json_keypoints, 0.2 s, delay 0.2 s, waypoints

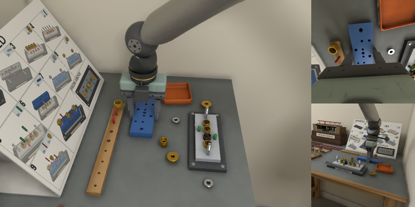R 628 -244 15, 0 0 -100, -100 0 0, 56. Base. Camera 546 321 532, 7 -76 -64, -100 -9 0
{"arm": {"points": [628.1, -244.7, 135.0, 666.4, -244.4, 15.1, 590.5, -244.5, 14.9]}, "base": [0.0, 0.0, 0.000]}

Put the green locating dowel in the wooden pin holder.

{"arm": {"points": [627.8, -244.5, 135.6, 673.3, -244.0, 15.8, 583.4, -244.9, 15.5]}, "base": [0.0, -0.1, 0.000]}
